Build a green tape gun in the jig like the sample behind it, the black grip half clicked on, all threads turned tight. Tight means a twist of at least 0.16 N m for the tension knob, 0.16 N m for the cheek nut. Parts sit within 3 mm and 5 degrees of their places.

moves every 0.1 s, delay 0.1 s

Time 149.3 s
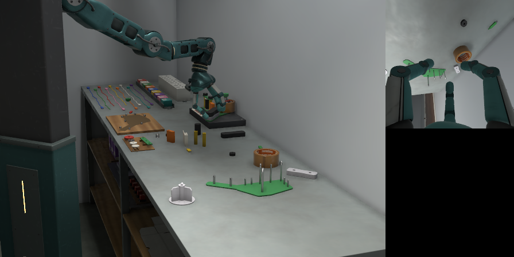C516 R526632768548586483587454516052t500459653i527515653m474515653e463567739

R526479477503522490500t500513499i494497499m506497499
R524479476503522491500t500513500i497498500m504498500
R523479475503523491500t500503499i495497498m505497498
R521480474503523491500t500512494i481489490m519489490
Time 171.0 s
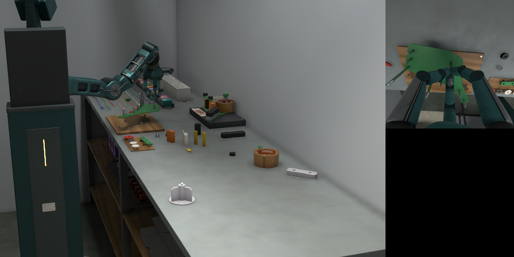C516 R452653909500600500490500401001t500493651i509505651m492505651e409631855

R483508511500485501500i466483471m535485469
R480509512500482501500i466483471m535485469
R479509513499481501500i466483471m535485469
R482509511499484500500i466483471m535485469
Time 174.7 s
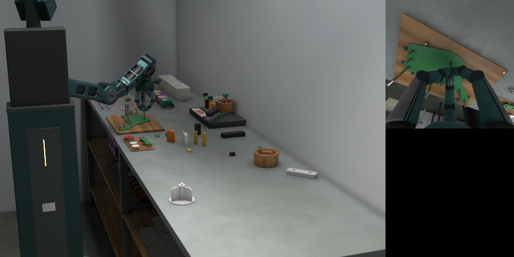C516 R440668917496600500526501403002t500493651i509505651m492505652e405637857

Rt500499500i501500500m499500500
Rt500499499i501501499m499501499
Rt500499499i501501499
Rt500497499i503501499m498501499
Rt500492501i506503501m495503500
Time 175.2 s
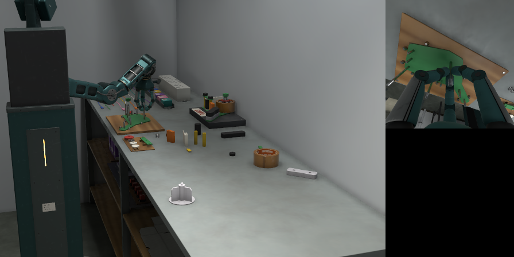C516 R440668917496600500526501403007t500490651i511506651m489506652e405637857

Rm495503500
Ri502501501
Rm499501501
hold
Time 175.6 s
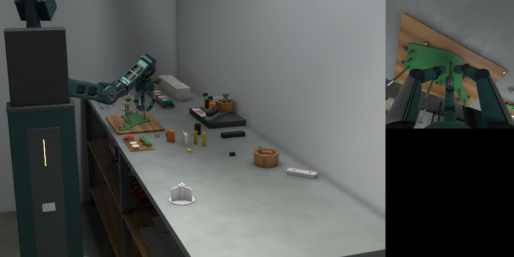C516 R440668917496600500526501403019t500482652i515509652m484509652e405637857

hold
R499491500
R499481500
R500468500
R498463500
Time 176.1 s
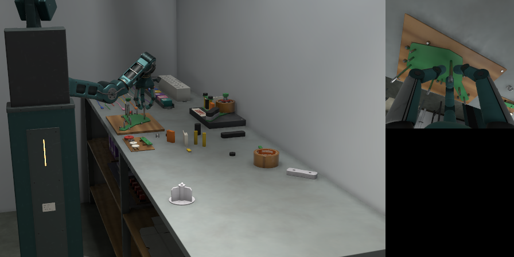C516 R440663917496600500526501403019t500482652i515509652m485509653e406633858

R491468502
R480481505500501500500
R466495510500503499500
R453506515500504499500
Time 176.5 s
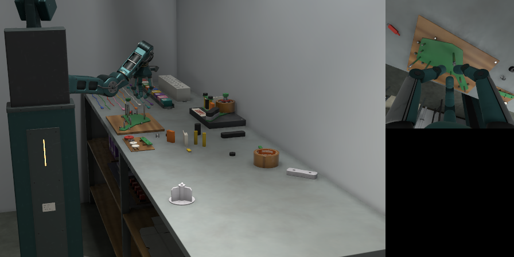C516 R435651919496600501525501403019t500482652i515509652m485509653e403632861

R445513517499504499500
R442514518499504499500
R441515518500505499500
R441515517500505499500
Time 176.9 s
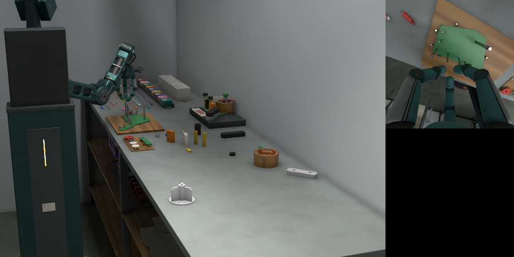C516 R412656926498600500519501402019t500482652i515509652m485509653e388644866

R442515517500504499500
R444515517500504499500
R452515515500504500500
R463514511500503500500
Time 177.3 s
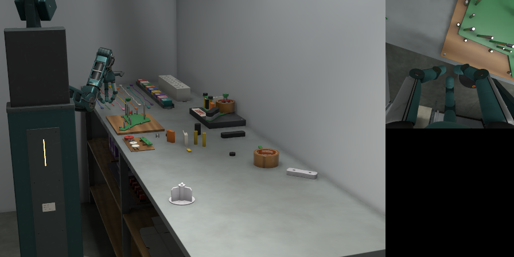C516 R388663932500600500513500401019t500482652i515509652m485509653e372651870

R478512507
R490510503
R497506501
R499502500500500500500
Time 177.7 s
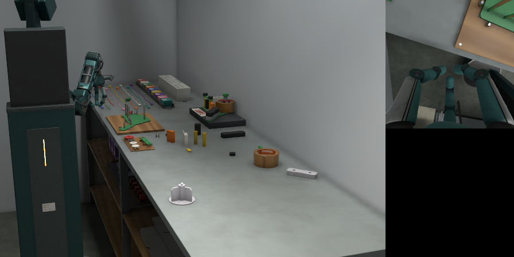C516 R380668935500600500511500401019t500482652i515509652m485509653e368654869

R500500500
hold
hold
B495500500
B487500501
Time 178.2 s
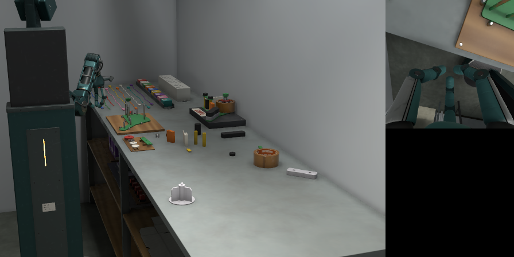C516 R380668935500600500511500401019t500482652i515509652m485509653e368654869

B477500501
B468500501
B459500501
B451500502
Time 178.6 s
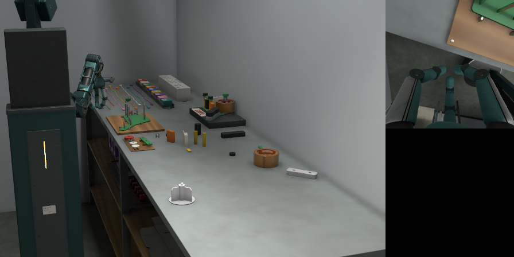C516 R382668925500600500511500401019t500482652i515509652m485509653e372654857

B444500503
B439500503
B434500503
B431500503
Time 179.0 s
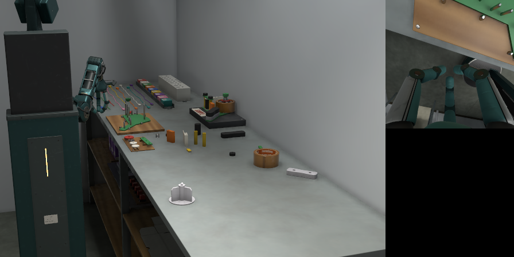C516 R388668902500600500512500401019t500482652i515509652m485509653e378654833

B429500503
B428500503
B428500503
B430500503
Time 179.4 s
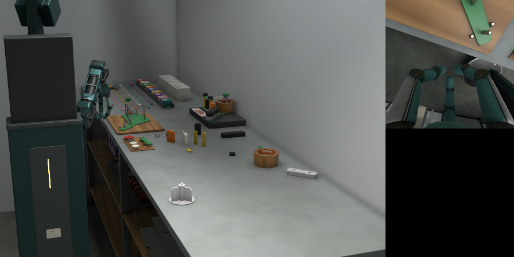C516 R396668874500600500512500401019t500482652i515509652m485509653e387654804

B434500503
B439500503
B444500503
B451500502
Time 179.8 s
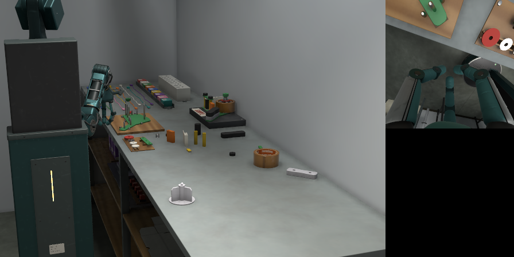C516 R404668848500600501513501401019t500482652i515509652m485509653e395654780

B459500502
B467500501
B476500501
B486500500
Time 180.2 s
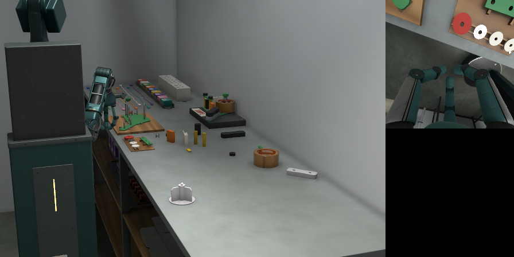C516 R408668832500600501514501401019t500482652i515509652m485509653e399654766

hold
B500500495
B501500488
B501500480
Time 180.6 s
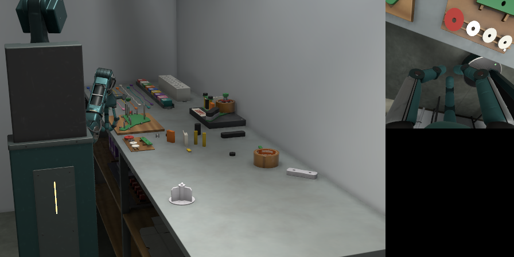C516 R410668831500600500513500401019t500482652i515509652m485509653e400654764

R502499499 B502500473
B502500466
B502500459
R500500500 B503500453
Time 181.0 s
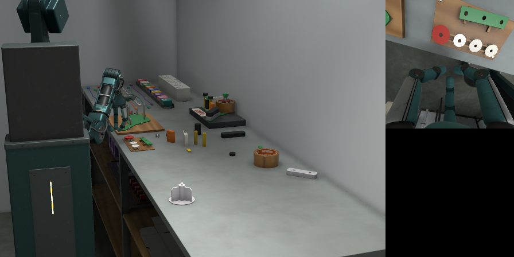C516 R423668829500600500505500400019t500482652i515509652m485509653e409654764

B504500447
B504500442
B504500437
R501500500 B505499432
